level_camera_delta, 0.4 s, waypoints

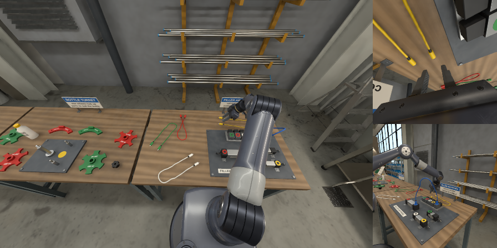R 284 690 635, -50 86 12, -22 0 -97, 32. Base. Head 4 50. Camera 767, 0 77 64, 100 0 0

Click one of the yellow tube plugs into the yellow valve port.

R498565501502492509500 B500500500
